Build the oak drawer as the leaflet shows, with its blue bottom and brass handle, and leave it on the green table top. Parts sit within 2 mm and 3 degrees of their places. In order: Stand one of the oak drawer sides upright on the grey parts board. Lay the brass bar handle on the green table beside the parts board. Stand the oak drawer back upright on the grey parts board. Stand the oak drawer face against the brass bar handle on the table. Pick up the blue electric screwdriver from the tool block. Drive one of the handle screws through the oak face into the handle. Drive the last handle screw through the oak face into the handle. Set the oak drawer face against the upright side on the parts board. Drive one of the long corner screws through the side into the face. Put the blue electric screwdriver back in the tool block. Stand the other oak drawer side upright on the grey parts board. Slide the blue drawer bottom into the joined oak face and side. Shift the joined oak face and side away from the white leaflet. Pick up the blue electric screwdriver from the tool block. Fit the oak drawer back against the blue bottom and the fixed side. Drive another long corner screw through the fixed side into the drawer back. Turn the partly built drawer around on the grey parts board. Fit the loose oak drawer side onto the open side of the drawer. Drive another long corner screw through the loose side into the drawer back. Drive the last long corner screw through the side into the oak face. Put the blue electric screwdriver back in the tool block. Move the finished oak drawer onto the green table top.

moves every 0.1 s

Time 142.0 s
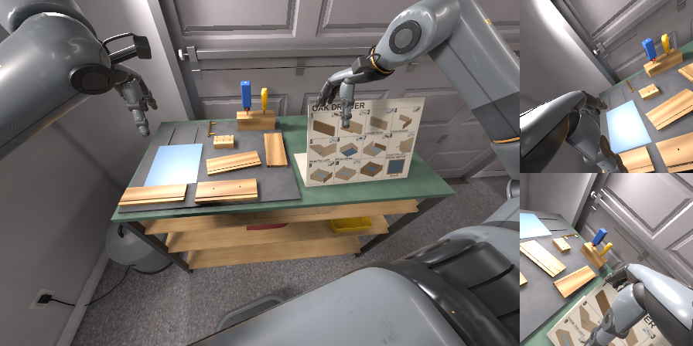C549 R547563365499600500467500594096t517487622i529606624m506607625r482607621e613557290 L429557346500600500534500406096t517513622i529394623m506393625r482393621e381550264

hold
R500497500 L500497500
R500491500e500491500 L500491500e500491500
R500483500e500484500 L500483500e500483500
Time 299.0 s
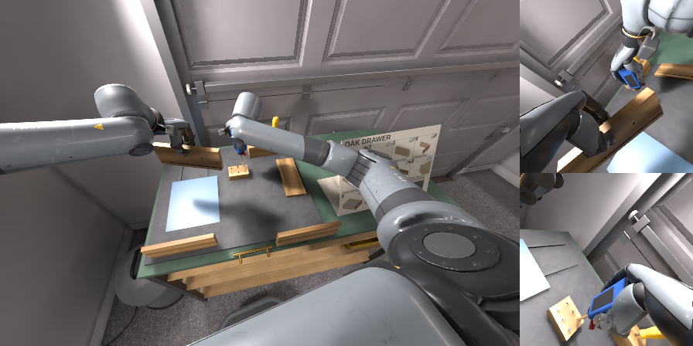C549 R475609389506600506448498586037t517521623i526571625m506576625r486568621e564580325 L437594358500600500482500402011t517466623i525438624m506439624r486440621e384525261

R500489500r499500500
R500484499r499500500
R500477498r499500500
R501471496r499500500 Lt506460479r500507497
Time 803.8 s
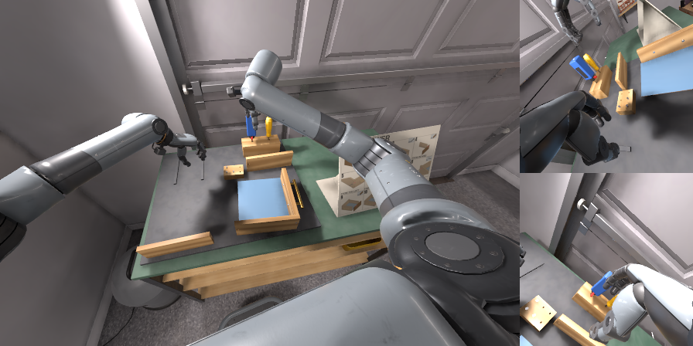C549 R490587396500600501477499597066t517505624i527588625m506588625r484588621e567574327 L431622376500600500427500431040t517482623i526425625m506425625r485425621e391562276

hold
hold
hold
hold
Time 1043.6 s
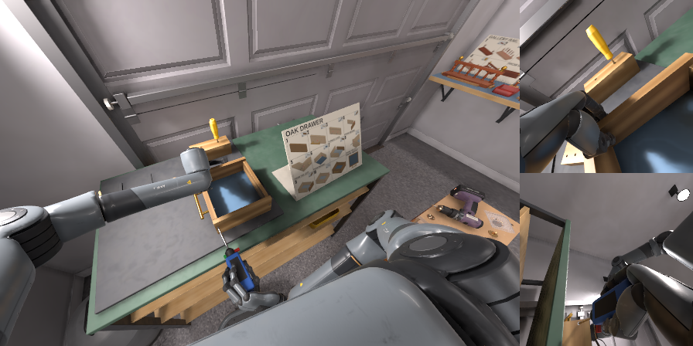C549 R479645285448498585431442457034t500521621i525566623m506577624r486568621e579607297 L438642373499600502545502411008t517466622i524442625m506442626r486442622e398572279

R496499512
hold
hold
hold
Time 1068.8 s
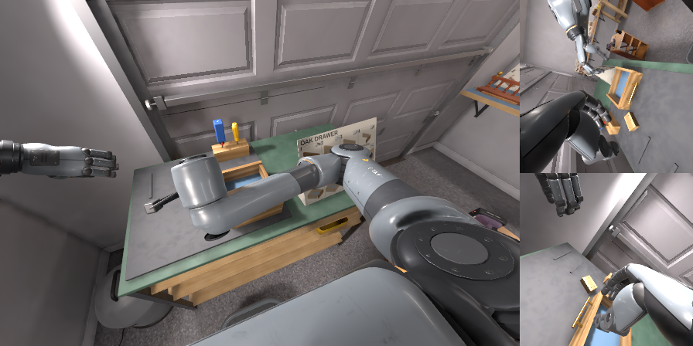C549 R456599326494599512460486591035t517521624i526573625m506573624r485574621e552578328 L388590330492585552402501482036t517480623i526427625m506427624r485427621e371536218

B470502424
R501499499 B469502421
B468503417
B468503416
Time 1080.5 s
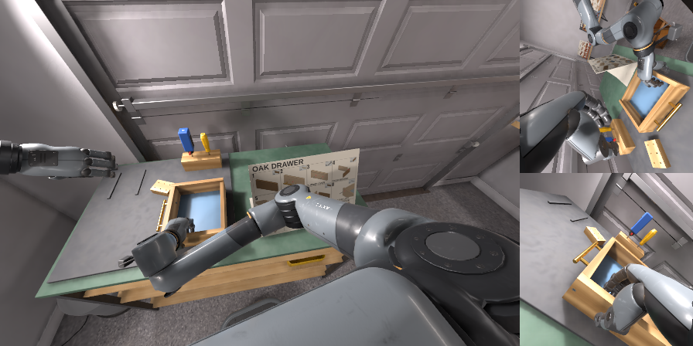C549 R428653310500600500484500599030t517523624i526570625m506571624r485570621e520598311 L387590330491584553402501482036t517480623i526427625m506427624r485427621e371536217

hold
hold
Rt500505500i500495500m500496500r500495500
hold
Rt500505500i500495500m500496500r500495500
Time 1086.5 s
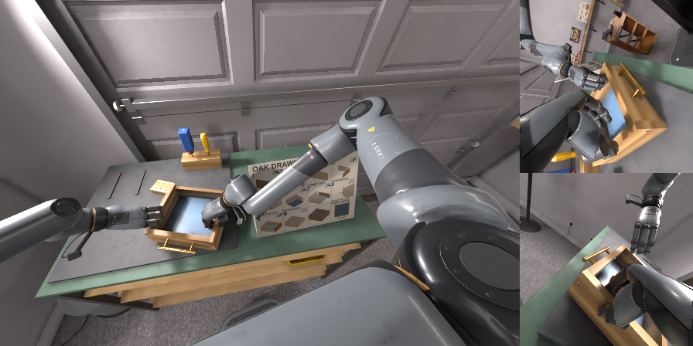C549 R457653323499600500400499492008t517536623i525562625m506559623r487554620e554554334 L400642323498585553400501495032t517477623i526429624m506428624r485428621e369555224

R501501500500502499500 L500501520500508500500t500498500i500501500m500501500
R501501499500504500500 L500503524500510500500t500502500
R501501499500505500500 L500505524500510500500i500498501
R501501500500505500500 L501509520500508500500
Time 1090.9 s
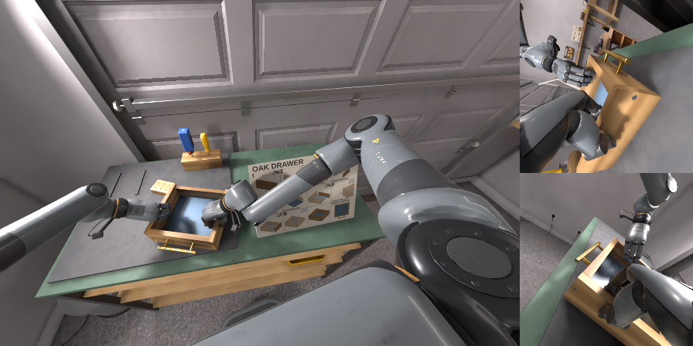C549 R457653323500600500400500509008t515535623i525560625m506560624r486559619e560562332 L400656336508585553401501514008t516470623i524446624m506446625r487446621e374571241

R501498499 L499497500
R501496499 L500495500
R501493499 L500492500
R501490500 L500489499501499500500
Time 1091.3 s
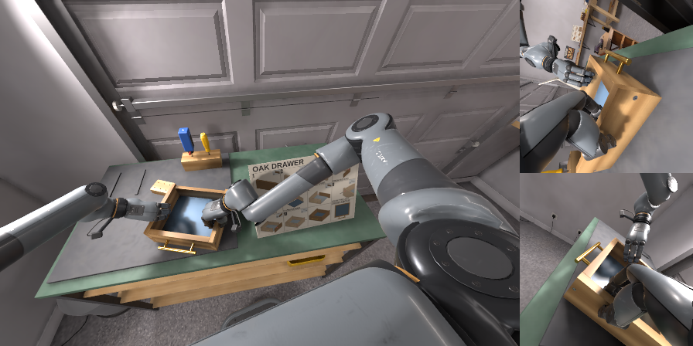C549 R457652322500600500400500509009t516535623i525560625m506560624r486558619e560561332 L401655335508585552401501514008t516470623i524446624m506445625r487446621e374571240

R501488500500499500500 L500487498501498500500
R502486501500498500500 L500486497500497500500
R502484502501497500500 L500484495500496500500
R503484503501496500500 L500483493501494500500
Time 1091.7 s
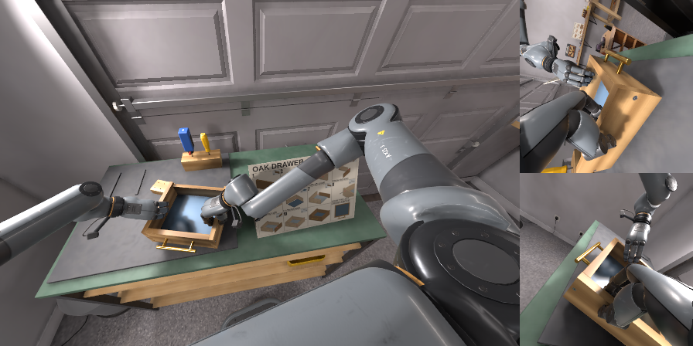C549 R458648323500600499400500507009t516535623i525560625m506560624r486558619e560556332 L401652334507585552401501511008t516470623i524446624m506445625r487446621e373567237

R504484504500494500500 L501483490501492500500
R505485504500492500500 L503484487501491500500
R504487504500491500500 L503486486500491500500e495478483
R504489505500492500500 L502489486500491500500
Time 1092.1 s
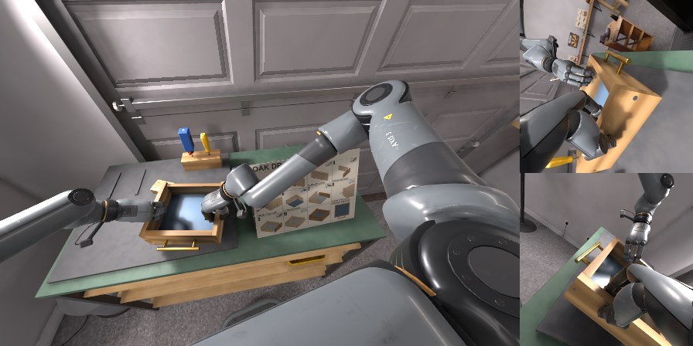C549 R459642325500600500400500493009t516535623i525560625m506560624r486558619e557544333 L402645329500585553400501498008t516470623i524446624m506446625r487446621e370560231

R503490504500494500500 L502491490501493500500
R503492503500497500500 L501492493501495500500
L501494496
L500496498500499500500
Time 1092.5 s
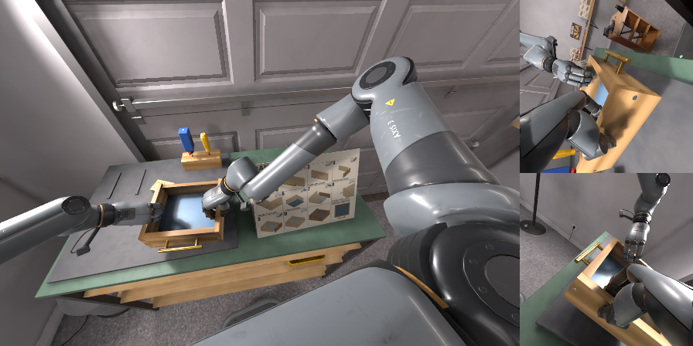C549 R460640326500600499401500487009t516535623i525560625m506560624r486558619e554536333 L402643326496585553400501491008t516470623i524446624m506445625r487446621e370556227

hold
hold
Rt511543475r501489494
hold
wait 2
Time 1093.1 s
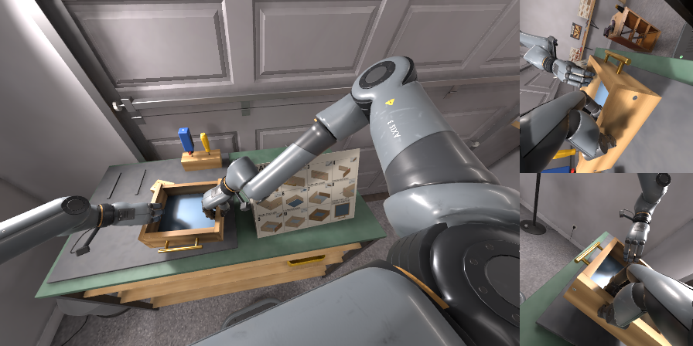C549 R460640326500600499401500487009t516535623i525560625m506560624r486559618e554536332 L402643326496585553400501491008t516470623i524446624m506445625r487446621e370556227

hold
R501496502500500500500 L500496500500498500500
R501493505500498500500 L500493500500497500500
R501490509501497500500 L501489500501496500500
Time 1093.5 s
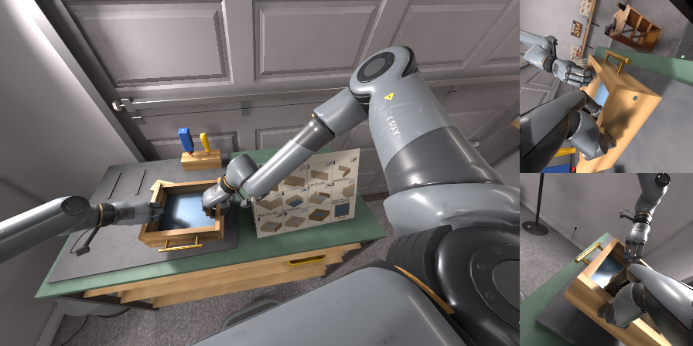C549 R460639328500600499401500484009t516535623i525560625m506560624r486558618e551533332 L402642326495585553401502488008t516470623i524446624m506445625r487446621e370555226

R502487512501496500500 L501486502501495500500
R501484517500496500500 L501484506500494500500
R501481522500496500500e466463485 L501482511500495501500
R501480528e472473486 L500481519500496500500
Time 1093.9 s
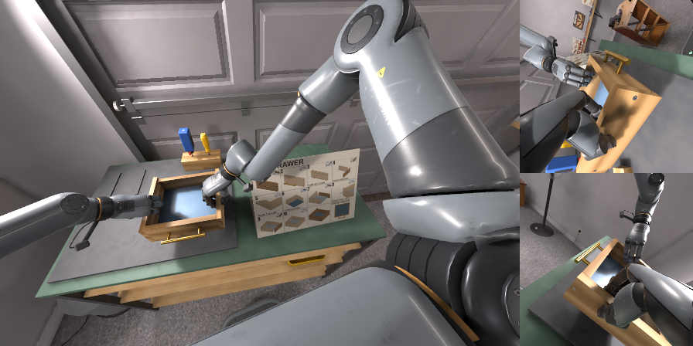C549 R460633336500600499403500476009t516535623i525560625m506560624r486558618e539518327 L403636330491585552402501482008t516470623i524446624m506446625r487446621e370552227

R501483531501500500500e481484490 L501483526
R502486535e497499499 L502486532
R505488538e509510506 L504488536
R509491541500501500500e511515509 L508491539
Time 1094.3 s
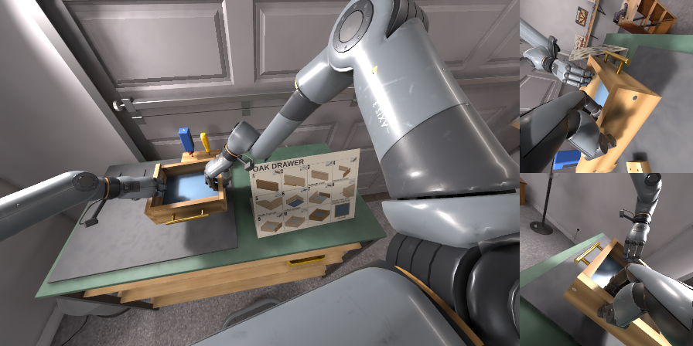C549 R461628351500600500403500476009t516535623i525560625m506560624r486559618e535516326 L404631345491585552402502481008t516470623i524446624m506446625r487446621e371555236

R512494541e510517509 L512493540
R516496540e511516508 L516495539t508455475i498526486r501509496
R521497538e513517508 L520495537501500501500
R527497534e519517508 L526496533
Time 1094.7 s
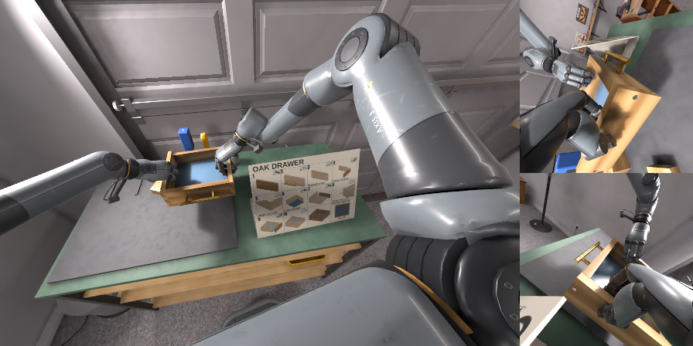C549 R468627368500600500403500476009t516535623i525560625m506560624r486559618e540523329 L410630361491585552402501481008t517470623i524446625m506445625r487446621e375559251

R532498530e524519508 L532498530
R537499525e531519506 L537499525
R541501520t512543475e534519504 L541500520
R544502516e536518501 L544500516
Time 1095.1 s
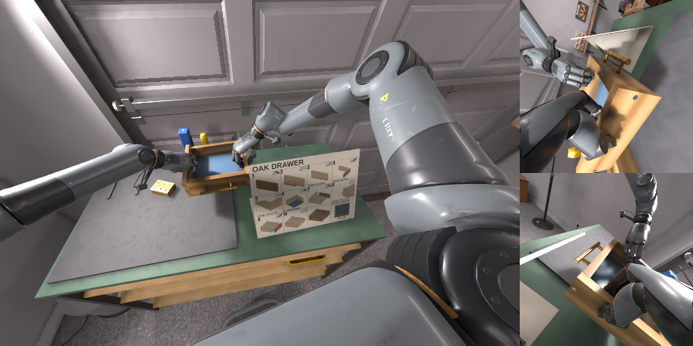C549 R483628378500600500403500476009t517535623i525560625m506560624r486558618e552531331 L426632372491585552402501481008t517470623i524446625m506446625r487446621e382561263

R545502514e536518498 L545501513
R546504512500501500500e533519497 L546503511
R545505512e530521496 L545505511
R543507513e526521495 L543507512
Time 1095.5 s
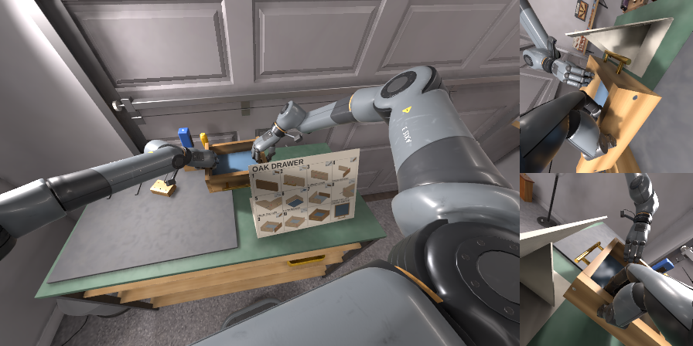C549 R503631385500600500403500476009t517535623i525560625m506560624r486558618e566539330 L445634378491585552402501481008t517470623i524446625m506445625r487446621e390562274

R541509514 L541509513
R536512515 L536511514
R532515515 L532515514
R525517514 L525518513
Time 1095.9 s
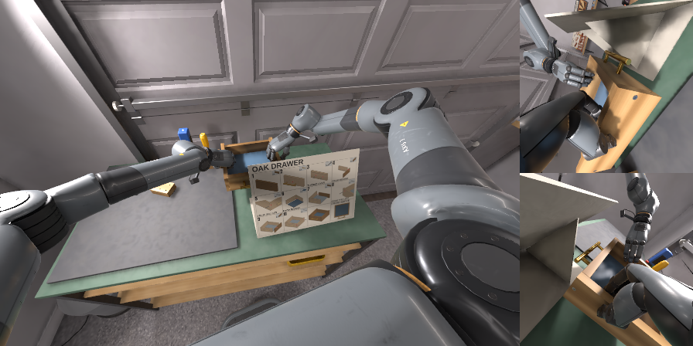C549 R516637391500600500403499476009t517535623i525560625m506560624r486558618e569548330 L458640384491585552402501481008t517470623i524446625m506445625r487446621e401566283

R520518512 L520519512
R514518509 L514519509
R510518507 L511518507
R506515505 L506516504
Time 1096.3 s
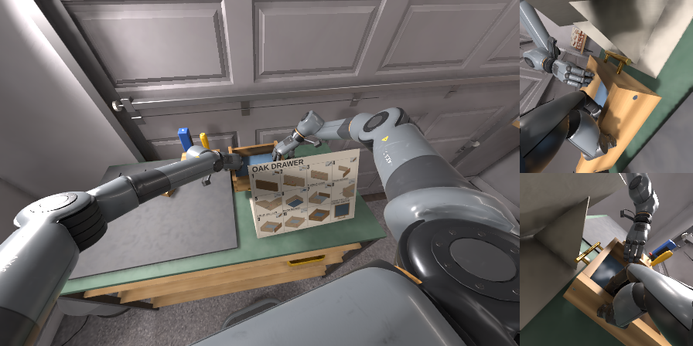C549 R523647395500600500403499476009t517534623i525559625m506560624r486558618e566558330 L466650389491585552402501481008t517470623i524446624m506446625r487446621e412573287

R503512502 L504513502
R502508501 L502509500
R501504500 L501505499
L501502499
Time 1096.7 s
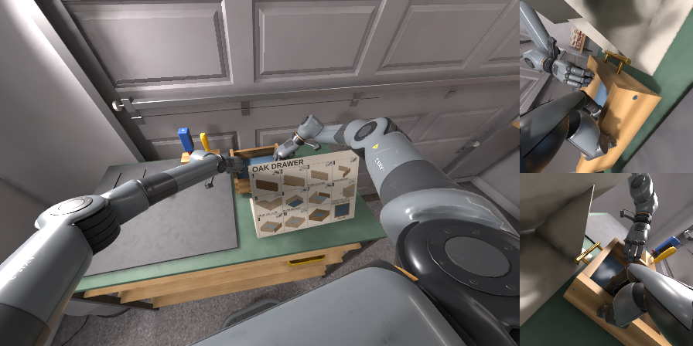C549 R524651396500600500403500476009t517534624i525559625m506560624r486558618e564564330 L467654390491585552402501481008t517470623i524446624m506446625r487446621e416577287

R500498500501502500500
hold
hold
L500497499500499500500
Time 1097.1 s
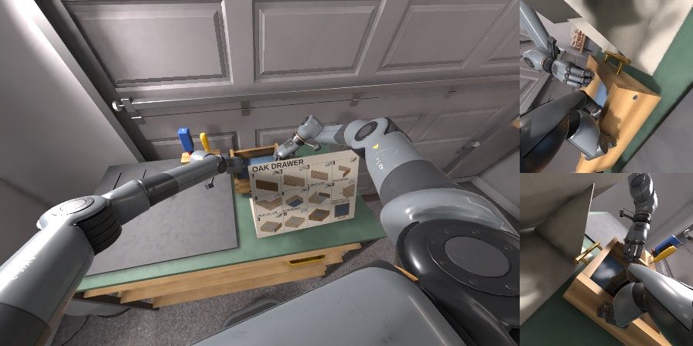C549 R524651397500600500403500476009t517534624i525559625m506560624r486558618e564564330 L467654390491585552402501481008t517470623i524446624m506446625r487446621e417577287

hold
R500496499
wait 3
R499497499
hold
hold
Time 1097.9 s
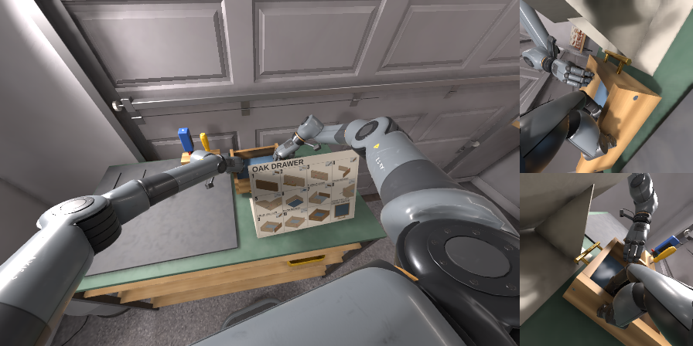C549 R524651396500600500403500477009t517534624i525559625m506560624r486558618e564563330 L467654390491585552402501481008t517470623i524446624m506446625r487446621e417577287

R500497499
hold
R500498499 L500498499
R501500499 L501500499
R502501500 L502502499
R503501500 L503502500
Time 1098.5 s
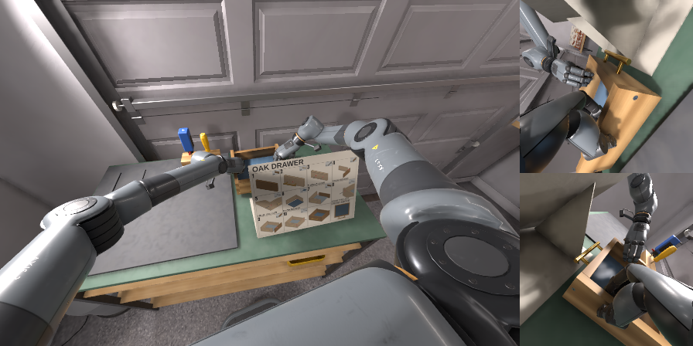C549 R525652397500600500403500476009t517534624i525559625m506560624r486558618e564564330 L467655390491585552402501481008t517470623i524446624m506446625r487446621e417577287

R503502500t509543475m500493497r501490495 L503502500
R502502500 L502502500
R501502500 L501502499
R500502499 L501502499
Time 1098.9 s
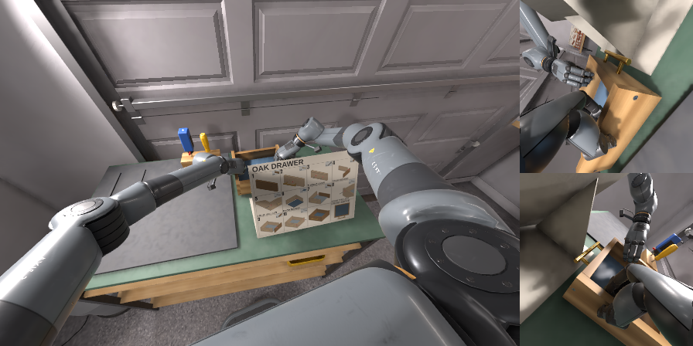C549 R526654397500600500403500477009t517534623i525559625m506560624r486558618e563566330 L468657391491585552402501481008t517470623i524446624m506446625r487446621e419579288

R500502499 L500503499
R500502499 L500503499
R500503499 L500503499
R500502499500501500500 L500502499
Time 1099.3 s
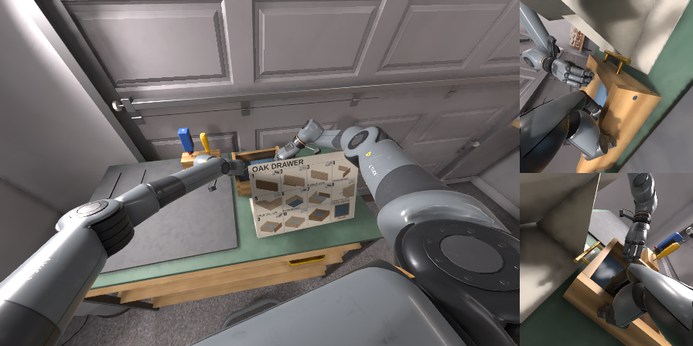C549 R526656397500600500403500477009t517534623i525559625m506560624r486558618e562569329 L468659391491585552402501481008t517470623i524446624m506446625r487446621e421580287

R499502499 L500502499t506455476i498525487r501510495
R499503499 L500504499
R500497499 L500497499
L500497499
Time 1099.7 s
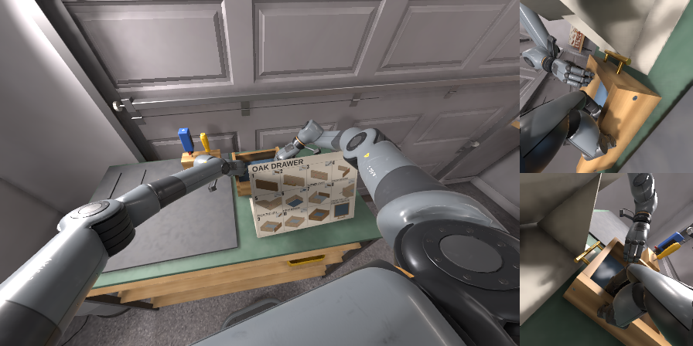C549 R526656397500600500403500477009t517534623i525559625m506560624r486558618e561570330 L468659391491585552402501481008t516470623i524446625m506446625r487446621e421581288

hold
hold
hold
hold
R499497500
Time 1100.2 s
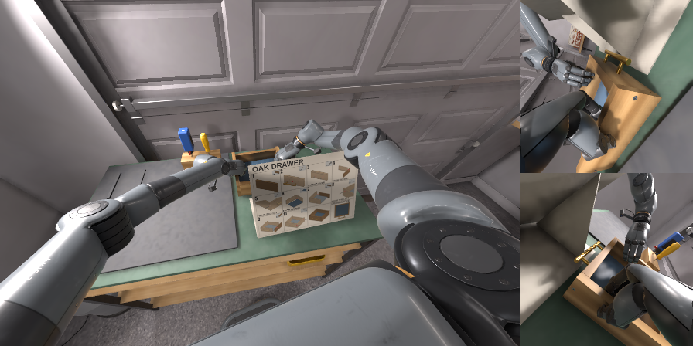C549 R526656397500600500403500477009t517534623i525559625m506560624r486558618e562569329 L468659391491585552402501480008t516470623i524446625m506446625r487446621e421580287

R499498500
L500499499
R499499499
L500500499
